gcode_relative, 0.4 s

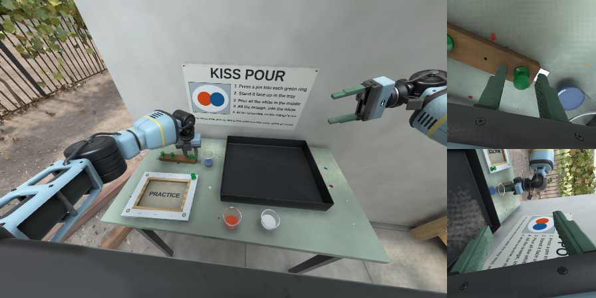R 584 -293 346, -3 94 -34, -2 34 94, 80. L 619 220 41, 0 0 -100, 18 -98 0, 38. Base. Head 6 44. Camera 129 9 579, 72 7 -69, 10 -99 0

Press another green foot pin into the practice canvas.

T2 G91 G1 X0.0 Y0.0 Z0.0 A0.0 B0.0 C0.0 S0.3
